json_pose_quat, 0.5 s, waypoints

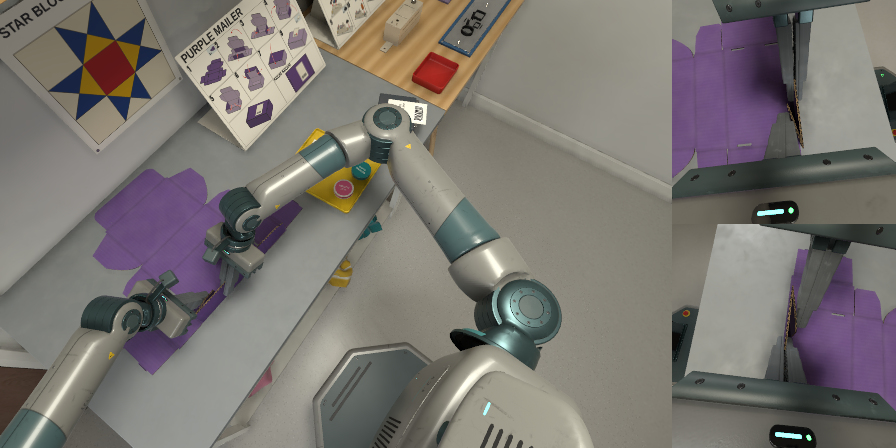R 582 23 41, 0 48 -88, 100 1 1, 3. L 606 74 47, 2 -42 -91, -100 -3 0, 0. Base. Camera 249 42 911, 24 -33 -91, -79 -62 1
{"right": {"position": [0.582, 0.023, 0.041], "rotation": [0.171, -0.680, -0.691, -0.178], "gripper": 0.003}, "left": {"position": [0.606, 0.074, 0.047], "rotation": [0.149, 0.702, -0.679, 0.156], "gripper": 0.000}, "base": [0.000, 0.000, 0.000]}

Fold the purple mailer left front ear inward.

{"right": {"position": [0.581, 0.024, 0.041], "rotation": [0.173, -0.680, -0.691, -0.172], "gripper": 0.000}, "left": {"position": [0.701, 0.098, 0.047], "rotation": [0.159, 0.698, -0.678, 0.165]}}
